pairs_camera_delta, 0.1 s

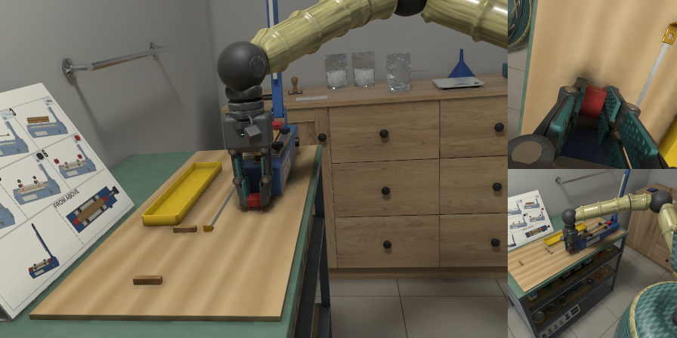R 2 44 987, 10 96 28, -98 4 19, 25. Base. Camera 353, -10 -96 -28

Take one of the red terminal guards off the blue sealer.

position x=+1 y=+1 z=+0 rotation rx=+0.0 ry=+0.0 rz=-0.1 grip=+10 | base forward=+0 left=+0 turn_left=+0.0
